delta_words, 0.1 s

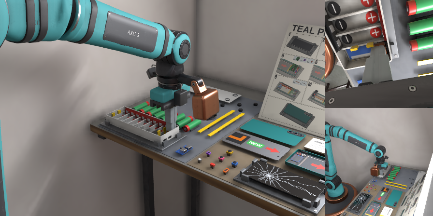R 14 500 972, 0 100 0, 66 0 75, 0. Camera 1337, -1 41 91, 100 2 0

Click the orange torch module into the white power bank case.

R right 3 up 19 near 4 tipaway 0
